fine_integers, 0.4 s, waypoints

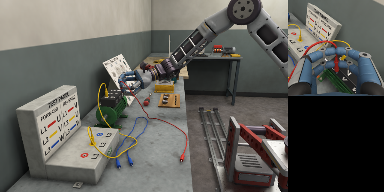R 202 -748 207, 45 -85 -26, -71 -52 47, 0, tips 19 -7 131, 18 6 131, -18 11 129, -18 -10 129. Base. Camera 1052 -494 458, -93 -16 -32, -16 99 -1
20208,-74827,20740,18922,-5599,10631,0,1869,-717,13050,1842,633,13136,-1842,1144,12938,-1842,-1029,12949,0,0,0

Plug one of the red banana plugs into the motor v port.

14981,-80197,23448,14868,-10298,13489,0,1860,1096,11553,1842,-2247,10686,-1842,-1393,11024,-1842,1568,10931,-9,-2,0
